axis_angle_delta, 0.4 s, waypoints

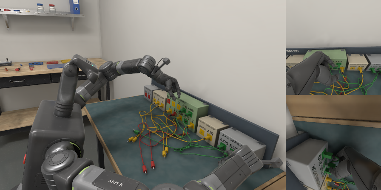R 715 -254 37, 50 86 -11, 2 -14 -99, 3, tips 13 34 124, 16 59 126, 7 45 62, -10 43 56, -22 42 51. L 623 40 202, 24 -46 -85, -89 -45 0, 14, tips 15 -26 125, 15 -67 125, 6 -43 74, -10 -40 66, -21 -39 60. Base. Camera 150 -703 531, 34 87 -35, 93 -36 2

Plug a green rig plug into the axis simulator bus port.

right position: -0.8 -0.1 0.0; gripper: 0.0; thumb: 0.3 0.8 -0.2; index: 0.2 -1.0 -0.3; middle: 0.0 -0.1 0.1; ring: 0.1 -0.1 0.1; little: 0.0 0.0 0.0
left position: 0.0 0.0 0.0; rotation: 0.48 0.88 0.00 0.4; thumb: 0.0 0.0 0.0; index: 0.0 -0.1 0.0; middle: 0.0 0.0 0.0; little: 0.0 0.0 -0.1
base: 0.0 0.0 0.0
